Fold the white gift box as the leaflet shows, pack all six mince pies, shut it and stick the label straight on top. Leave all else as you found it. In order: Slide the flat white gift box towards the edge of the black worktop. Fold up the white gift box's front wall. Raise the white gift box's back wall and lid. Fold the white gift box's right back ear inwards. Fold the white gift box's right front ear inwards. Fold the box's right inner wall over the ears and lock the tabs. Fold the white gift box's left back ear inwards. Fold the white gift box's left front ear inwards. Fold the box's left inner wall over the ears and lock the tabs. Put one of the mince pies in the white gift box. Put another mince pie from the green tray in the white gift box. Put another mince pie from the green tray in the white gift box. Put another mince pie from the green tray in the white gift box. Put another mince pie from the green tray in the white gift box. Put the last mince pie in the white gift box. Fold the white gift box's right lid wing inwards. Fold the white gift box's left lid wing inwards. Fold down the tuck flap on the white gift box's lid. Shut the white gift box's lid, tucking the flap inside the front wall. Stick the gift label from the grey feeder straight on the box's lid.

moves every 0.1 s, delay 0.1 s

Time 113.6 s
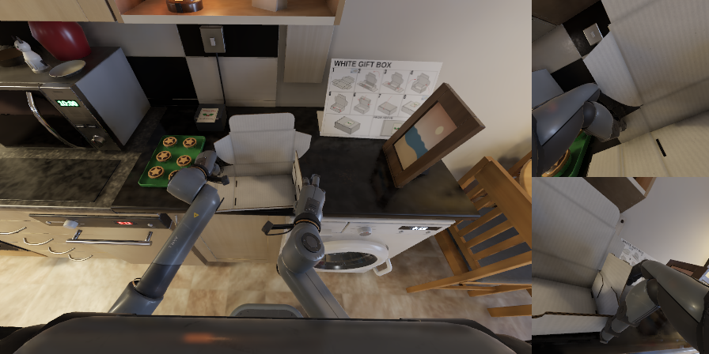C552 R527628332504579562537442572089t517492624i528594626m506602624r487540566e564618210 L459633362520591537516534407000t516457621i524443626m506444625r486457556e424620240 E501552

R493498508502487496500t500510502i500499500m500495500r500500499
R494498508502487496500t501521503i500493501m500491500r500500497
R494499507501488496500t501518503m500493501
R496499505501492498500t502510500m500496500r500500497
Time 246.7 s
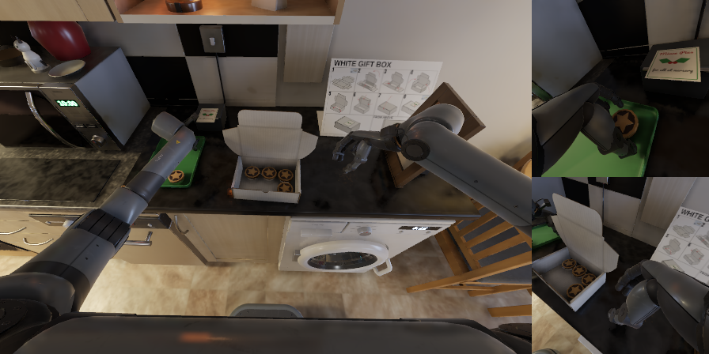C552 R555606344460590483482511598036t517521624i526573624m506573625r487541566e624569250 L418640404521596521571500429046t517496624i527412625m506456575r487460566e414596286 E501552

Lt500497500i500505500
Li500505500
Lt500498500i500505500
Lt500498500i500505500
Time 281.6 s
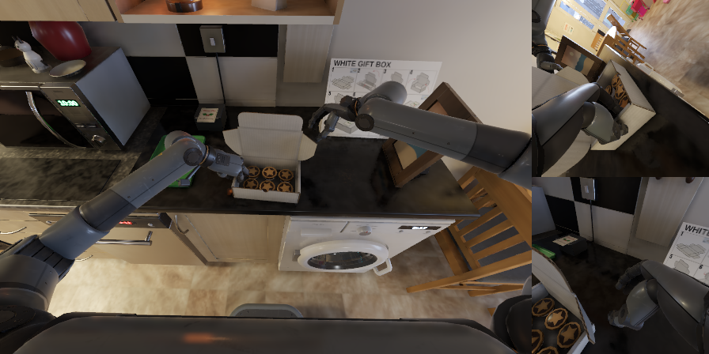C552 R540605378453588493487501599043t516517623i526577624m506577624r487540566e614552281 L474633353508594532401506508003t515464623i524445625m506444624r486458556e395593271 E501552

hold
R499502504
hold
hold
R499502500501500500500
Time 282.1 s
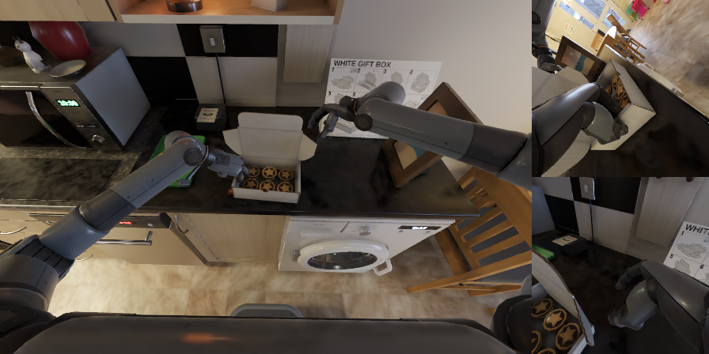C552 R540606379453588493487501599043t516517623i526577624m506577624r487540566e614553282 L474633353508594532401506508003t515464623i524445625m506444624r486458556e395593271 E501552

R495503489505500499500
R488505477508500499500t500498500i500501500m500501500
R481504473506497500500
R475503477503493500500
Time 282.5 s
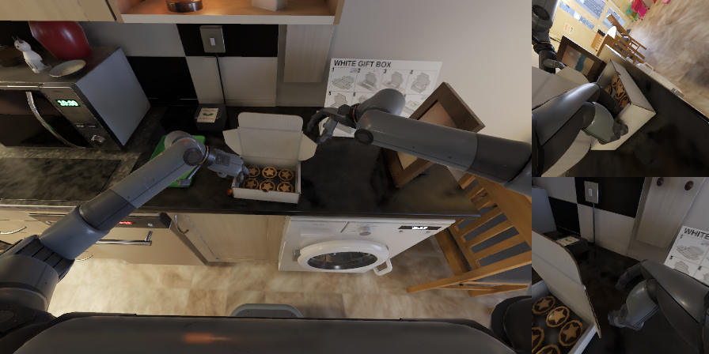C552 R538607374454589499487495599044t516517623i526577624m506577624r487540566e616553277 L474633353508594532401506508003t515464623i524445625m506444624r486458556e395593271 E501552

R471502486500488501500t501499500
R470500494498485503500t502503500i500498500m500497500
R477499500498489505500i500499500m500499500
R486499502498494506500t503512499i500495500m500495499r500500498
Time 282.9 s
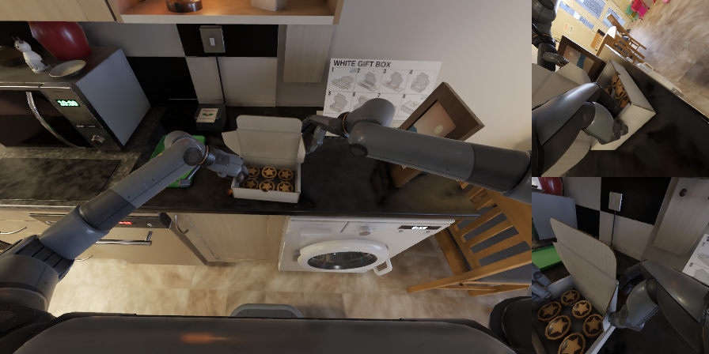C552 R526607366453588493472492596045t515516623i526577624m506577624r487540566e616554278 L474633353508594532401506508003t515464623i524445625m506444624r486458556e395593271 E501552

R492499503497498506500t503522496i499490499m500491498r500500497
R493498504497501507500t503520496m500491498r500500497
R494499505498505507500t503517496i499490498m500491498r500500497
R496500505499508507500t502514497i499488498m500493499r500500497
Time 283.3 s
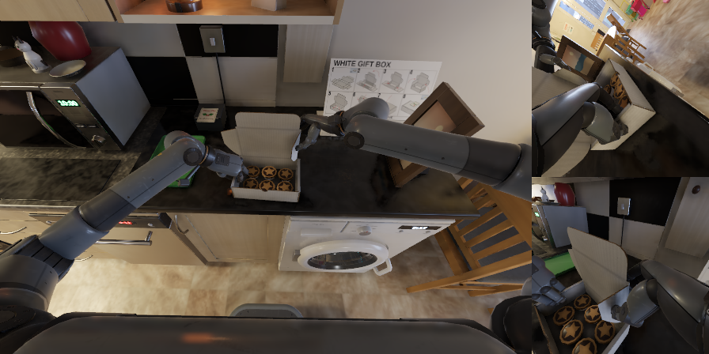C552 R522606366446583488468492594024t516530622i526571624m506569623r487540564e614554280 L473633353508594532401506508003t515464623i524445625m506444623r486458556e395593271 E501552

R498501505499509507500t501513497i499488498m500494499r500500497
R499501505498509507500t501513496i499488497m500494499r500501498
R499500505499509506500t501514495i499488497m500494499r500501498
R500500505500509505500t501515495i499488497m500494499
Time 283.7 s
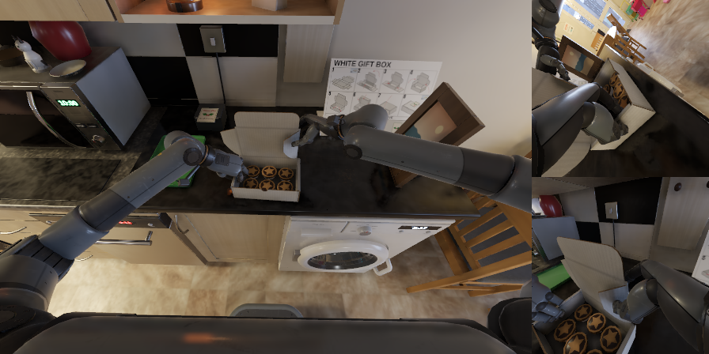C552 R520605367436577494481492598008t517537621i525564624m506561621r487541560e615558278 L473633353508594532401506508003t516464623i524445625m506444623r486458556e395593271 E501552

R501500504500508504500t501514495i499489497m500494498r500501498
R501500503499508504500t502515495i499489497m500493498
R501500504500508504500t502516494i499487496m500492498
R502500504500508504500t502518493m500491497
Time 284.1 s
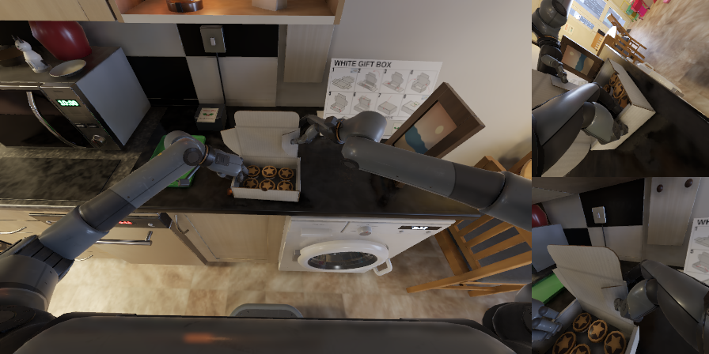C552 R520605368431573502494492600001t516541620i525560623m506557621r487542558e616566275 L474633353508594532401506508003t516464623i524445625m506444623r486458556e395593271 E501552

R502500503500506503500t503520491i499486495m500489495r500500499
R501500503t503522490i499486495m500488495
Rm500488494
Rt503523489i499486494r500501499
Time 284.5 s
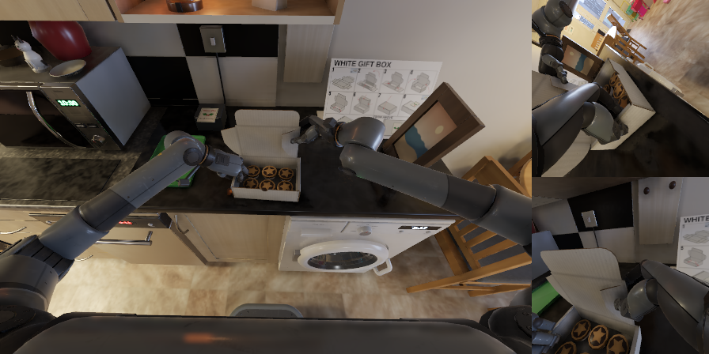C552 R520605369429570508503492600000t516541621i525558624m506556622r487542557e615571273 L474633353508594532401506508003t516464623i524445625m506444623r486458556e395593271 E501552

hold
Rt503518493i499489496m500491496
Rt501506498i500496499m500497499r500499500
Rt500499500i500501500m500501500r500499501
Rt500499500i500501500m500501500
Rt500499500i500502500m500502500
Rt501499500i500502500m500502500
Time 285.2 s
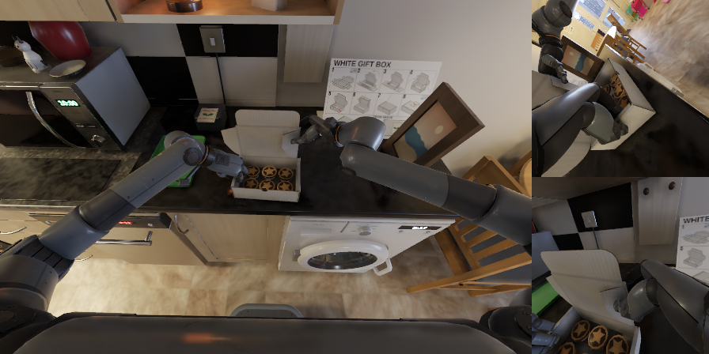C552 R521604369429570508503491600005t514537622i525559624m506558623r487542557e615571273 L474633353508594532401506508003t516464623i524445625m506444623r486458556e395593271 E501552

Rt501500499
Rt501501499m500501499
R498502503i500500499
Rt502503499m500500499
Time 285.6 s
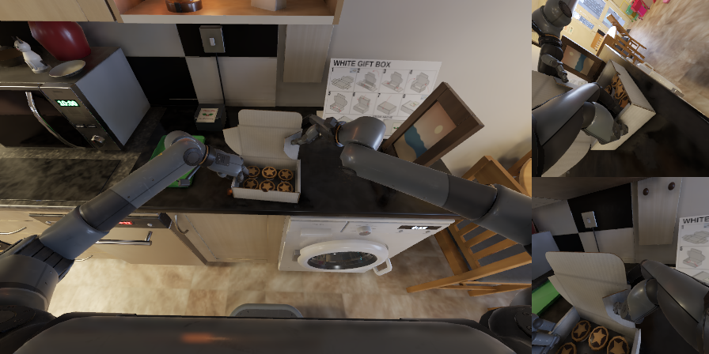C552 R521604369429570508503491600010t514535622i525562624m506560623r487542557e615571273 L474633353508594532401506508003t515464623i524445625m506444623r486458556e395593271 E501552

Rt502499499i500503499m500503500r500500501
R499502502499499500500t503493500i501507500m500507501r500499505
R499502502500497499500t503491501i501508501m500507502r500499505e501489504
R498502503500492496500t503491502i500505501r500499506e501479509
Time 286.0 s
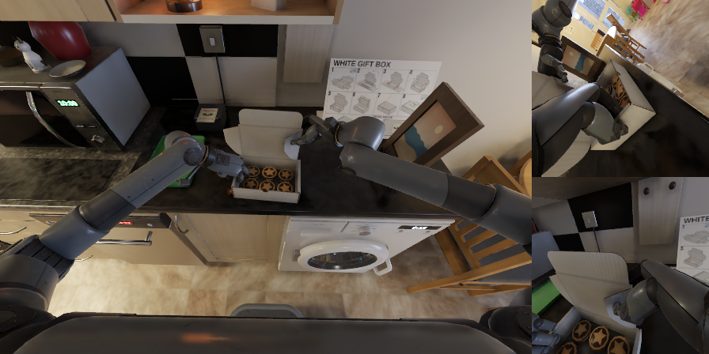C552 R520604369429570507502492600016t516532622i525565624m506564623r487542559e615570274 L474633353508594532401506508003t515464623i524445625m506444623r486458556e395593271 E501552

R499502502500489494500t502491502i500503501m500504501r500499505
R500502501500489494500t501488501i500505500m500507500
R501502501500490493500t500490500m500506500 L498514500
R502501500500491492500t500493500r500500501
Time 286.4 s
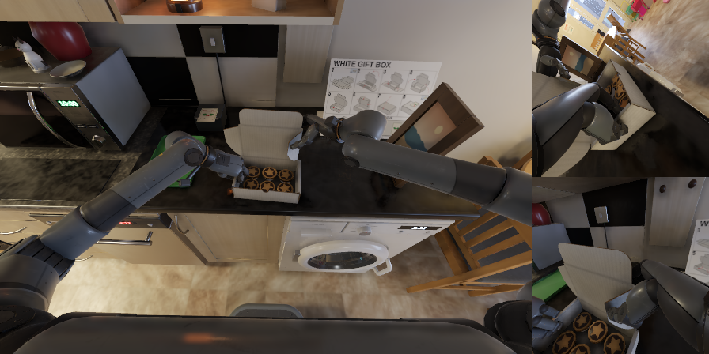C552 R520605368433575498488491599035t518520624i526572625m506571624r487540566e615561277 L474633353508594532401506508003t515464623i524445625m506444623r486458556e395593271 E501552

R503501499501493492500t500496500i500502500m500503500
R505502498501494491500t500498500m500502500
R508502498500495490500t499501500
R519498498499499486500t499503500
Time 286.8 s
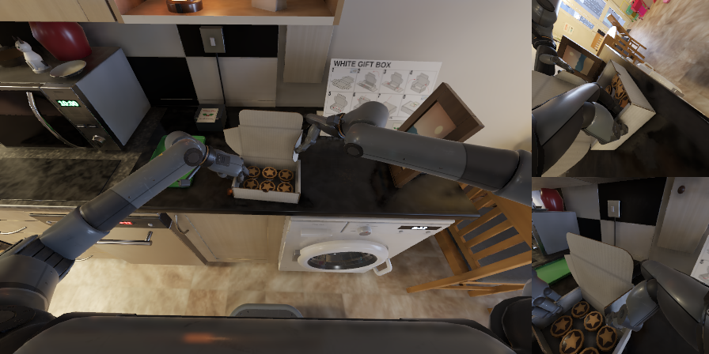C552 R522606366444582493475492597047t518512624i526575624m506576624r487540566e615554279 L474633353508594532401506508003t515464623i524445625m506444623r486458556e395593271 E501552

R528495498499502483500t499508500i500497500m500497500r500500499e506480492
R526496498499503486500t500513499i500494500m500494499r500500497e506482492
R518498499499502490500t501515498i499493499m500494499
R509499502499501494500t500498500i500503500m500503500r500500501
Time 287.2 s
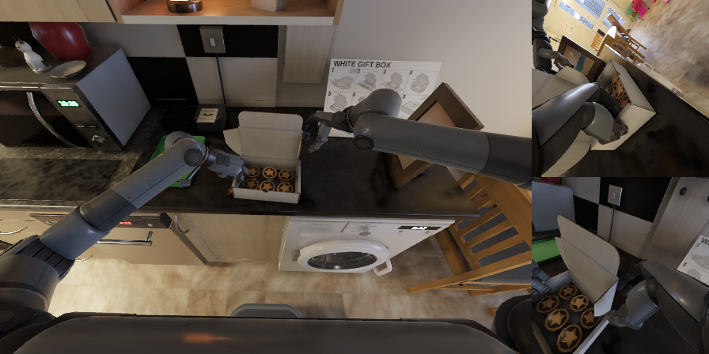C552 R533604364462592493475498597037t517520624i526573625m506573624r487540565e617547277 L474633353508594532401506508003t515464623i524445625m506444623r486458556e395593271 E501552

Rm500505501
hold
Rr500500501
hold
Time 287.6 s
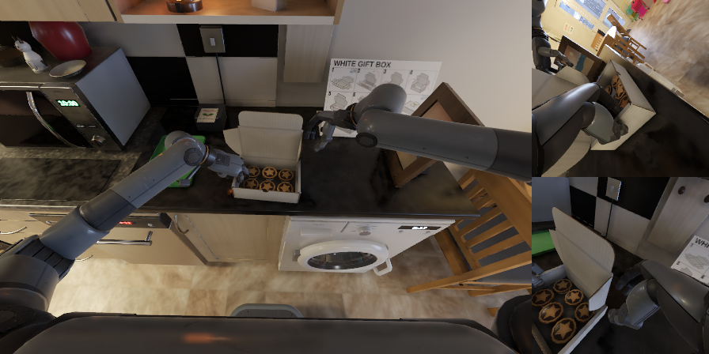C552 R535604364467594492476499597040t517519623i526575625m506575624r487540566e617546277 L474633353508594532401506508003t515464623i524445625m506444623r486458556e395593271 E501552

Re501512498 Le502503498
Re501525497
R500503502e500529497
Re498532497
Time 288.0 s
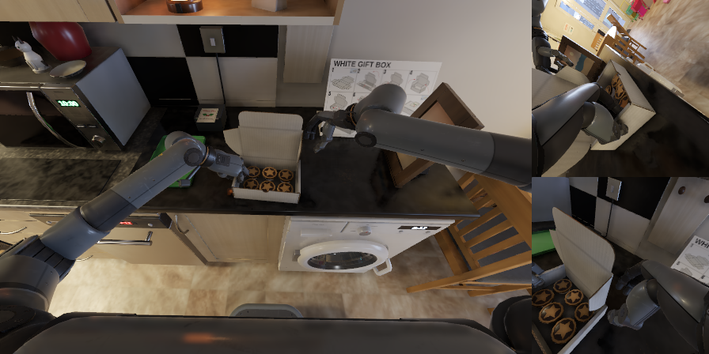C552 R535604364467594492476499597041t517518624i526576625m506576625r487540567e617551276 L474634353508594532401506508003t515464623i524445625m506444623r486458556e395593271 E501552

Re496535497
Re494535497
Re491538497
Re487540497
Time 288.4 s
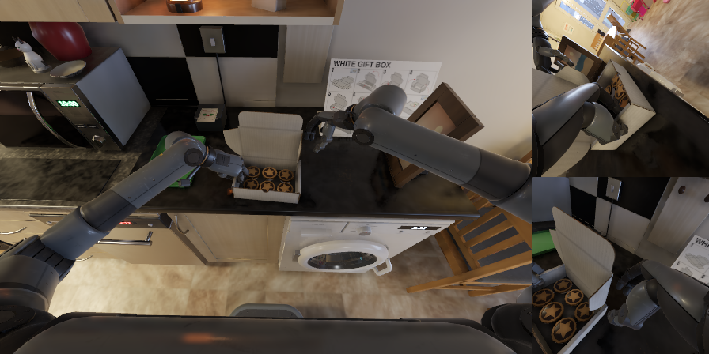C552 R535604364466594492476499597041t517518624i526576625m506576625r487540567e616566274 L474633353508594532401506508003t515464623i524445625m506444623r486458556e395593271 E501552

R500502502500499499500e483541498
Re479541498
Re475540499
Re471538499
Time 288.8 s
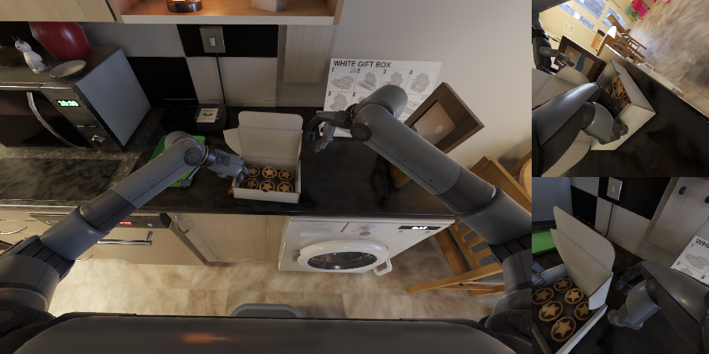C552 R536604364467594492476499597041t517518624i526576625m506576625r487540567e609583273 L474633353508594532401506508003t515464623i524445625m506444623r486458556e395593271 E501552

Re468536500
R499502503e464533500
R499502503e461530501
Re471520501
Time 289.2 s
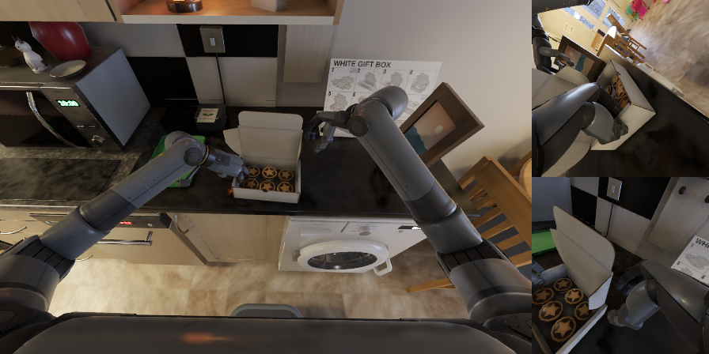C552 R536604364467594493476499597041t517518624i526576625m506576625r487540567e595599273 L474633353508594532401506508003t515464623i524445625m506444623r486458556e395593271 E501552

R499502502499500500500
hold
hold
hold
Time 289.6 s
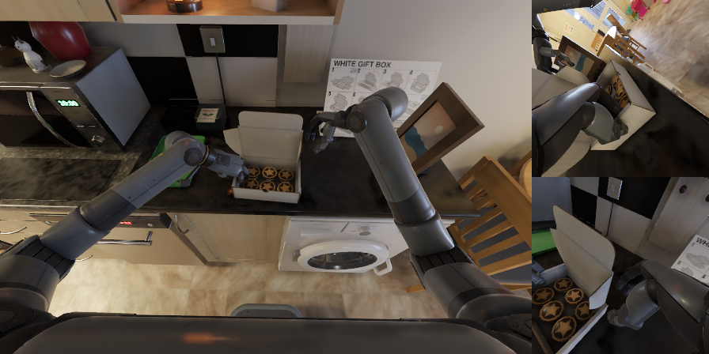C552 R536604364466594492476500597041t517518624i526576625m506576625r487540567e588605273 L474633353508594532401506508003t515464623i524445625m506444623r486458556e395593271 E501552

R500505493502493497500t500503500i500498500m500498500 L498512500t504475490i499515494m500511495
R501508483503485494500i500499500m500499500 L499510500t501490497i500506498m500504498
R502510478503483493500t500511499i500495500m500495499r500500498 L499508500t500501500i500499500m500499500
R503509477503483493500t500501500i500499500m500499500r500500501 L499507500t500501500i500499500
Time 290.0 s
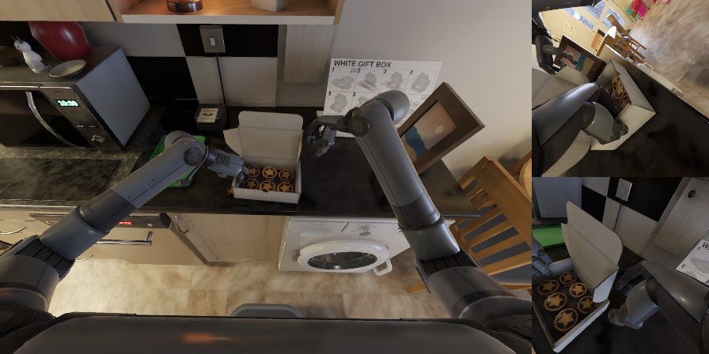C552 R536605360472595491465498594038t517520624i526575625m506575625r487540567e590605270 L474633353508595531401506508004t515464623i524444625m506443624r486458556e395593271 E501552

R502509477503482493500t500508499i500496500m500495499r500500499 L499503500t501501500i500499500m500499500
R502509476504482493500t500497500i500499500m500500501r500500501 L499494500t501502500i500498500m500498500
R502509476504482494500 L499476497t500505500i501494500m500495500r500500501
R501509477504482494500i500501500 L498461494499498500500t501510500i501487499m500488500r500501505
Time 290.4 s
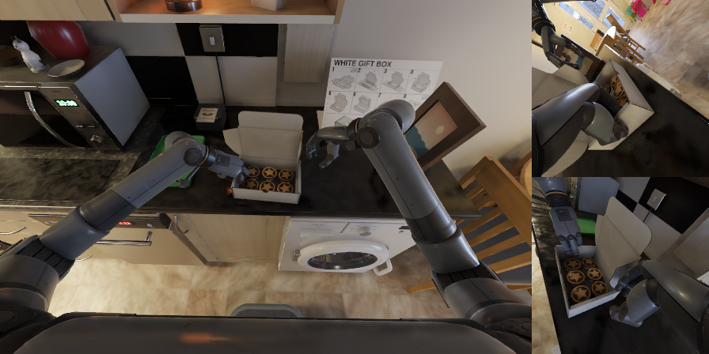C553 R538609349485598491442498581028t517526623i526571625m506571624r487540566e596604263 L474633352508595530401505509009t515467623i525441626m506441624r486458556e395593270 E501552

R499508482505483494500 L494465495494494500500t501512500i501485499m500486500r500502507
R495508487506484495500 L490477498491490499500i501490499m500491500r500502507
R492509493507484495500 L487486500489488499500r500501505
R490509498509484496500 L486491500487487499500r500500503
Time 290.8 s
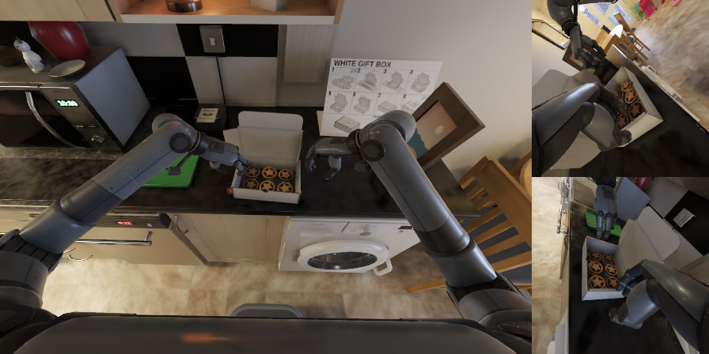C552 R538613341495600497423498563034t517522623i526572625m506572625r487540567e599603258 L471619350506597524400506499035t516478623i526427625m506427624r487460563e391588271 E501552

R488508501510484497500 L485491501487486499500r500500502
R488508501510484497500 L486491500487485499500
R488508501510485497500 L486491499487486499500
R489508502510485497500 L486492500487486499500
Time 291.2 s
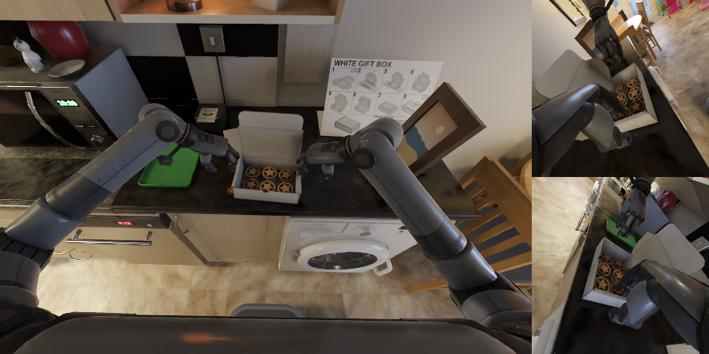C552 R533617341500599511409495542034t517522623i526572625m506572625r487540567e600603258 L465615349505600506403506477037t516480623i526426624m506427624r487460566e390585271 E501552

R489509502510485497500 L486492502488486499500
R489511502509485497500e497502500 L487493502488486498500
R492515503507488498500 L489493504489486496500
R494520504505492499500 L490494506491486494500
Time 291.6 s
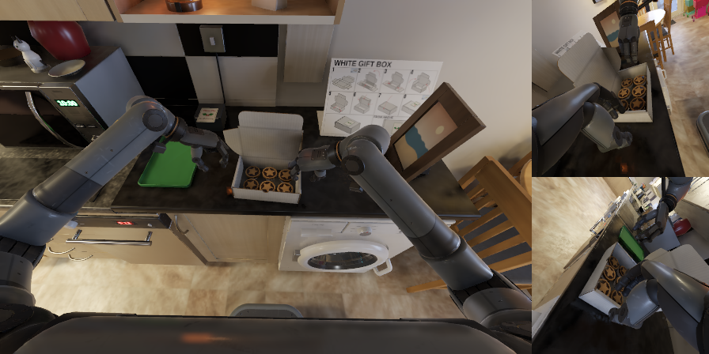C552 R528621342500597526402495519034t517522623i526572625m506572625r487540567e599603258 L459612349508599488410502456037t516480623i526426624m506427624r487460566e388583271 E501552

R498526506503496499500 L492496508492486492500
R500529507 L494497509493485491500
R500521505 L495497510494485490500
R500510502t500502500i500498500m500496499 L495497510494485490500
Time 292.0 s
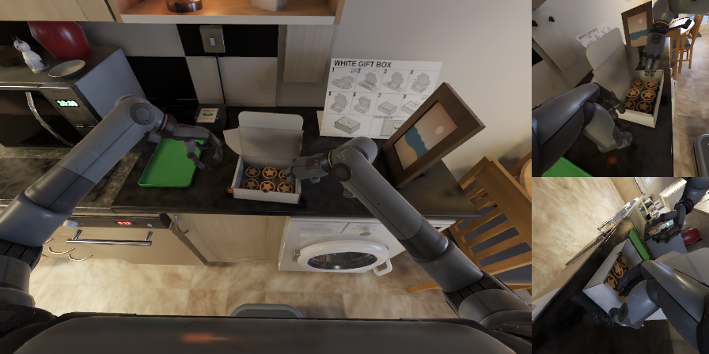C552 R527631345499595531401496511034t517522623i526572625m506572625r487540567e598605258 L456610352523595479422505437037t516480623i526426624m506427624r487460566e388584269 E501552

R501503500t500504500i500495500m500494499 L495497510494485490500
L495497510494485490500
Rt500504500i500495500m500495500 L495498510494485490500
Ri500495500m500496500 L495498509494485490500
